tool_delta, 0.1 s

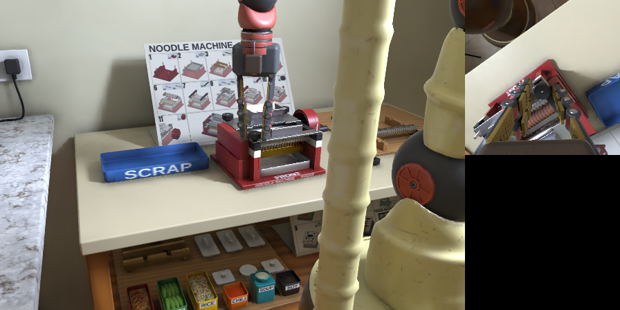R 49 300 874, 0 100 -1, -98 0 19, 34. Camera 432, 0 38 92, 100 0 0

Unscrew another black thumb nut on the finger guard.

R501500500500499560500
